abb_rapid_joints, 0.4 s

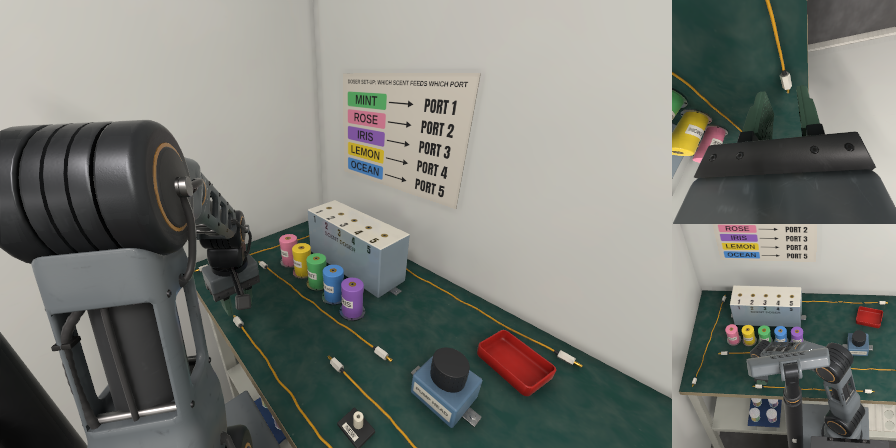R joints -61 5 124 4 46 -33, 231 322 82, -1 10 -100, -100 -1 0, 32. Torso joints 430. Base. Camera 94 -205 530, 55 69 -47, 78 -63 -2
MoveAbsJ [-60.5,5.1,123.8,4.2,46.4,-32.8], vmax, fine, tool0;
g_MoveTo 31.7;
Set_torso [430.0];
Set_base [0.0,0.0,0.0];

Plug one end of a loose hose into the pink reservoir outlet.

MoveAbsJ [-61.3,11.9,125.4,4.9,38.0,-33.2], vmax, fine, tool0;
